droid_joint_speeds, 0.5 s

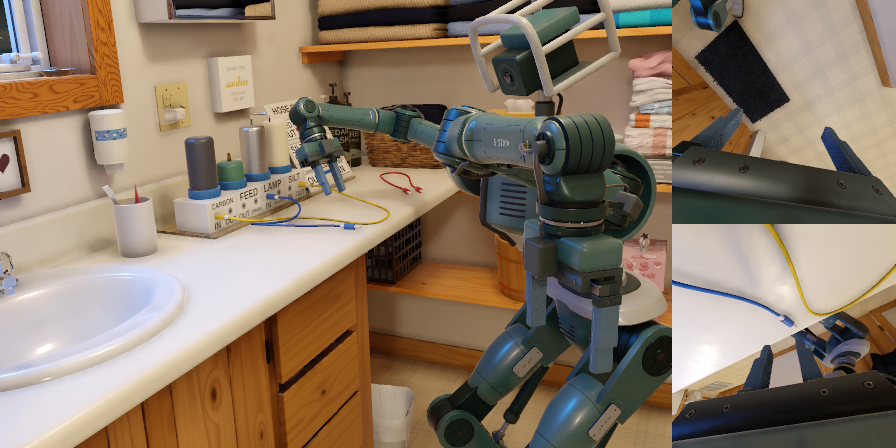R joints 130 77 -117 93 129 -105 -93, 368 -378 100, -21 45 -87, -91 -42 0, 32. L joints 114 6 86 81 67 95 91, 355 580 123, 0 0 -100, 0 100 0, 110. Torso joints 256. Base. Camera 747 1157 442, -23 -94 -26, -97 25 -5

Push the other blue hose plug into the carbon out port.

[-0.08, -0.20, -0.07, 0.08, 0.02, -0.06, -0.52, 0.71, 0.00, 0.00, 0.00, 0.00, 0.00, 0.00, 0.00, 0.00, 0.001, 0.000, 0.000, 0.000]
